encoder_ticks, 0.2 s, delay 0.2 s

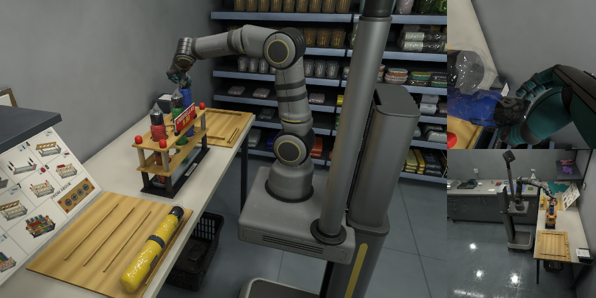R joints 10 4 -4 99 -50 39 13, 502 -218 1177, -9 -65 -75, 98 -18 5, 48, tips 13 8 104, 17 68 105, 4 70 105. Torso joints 581. Base. Camera 15 769 1524, 27 -82 -51, -95 -31 -2
2159,2092,2002,3180,1477,2496,2194,48,13,8,104,17,68,105,4,70,105,581,0,0,2048

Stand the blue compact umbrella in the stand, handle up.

2149,2117,1992,3256,1371,2437,2329,34,13,25,102,16,59,105,4,64,104,581,0,0,2048
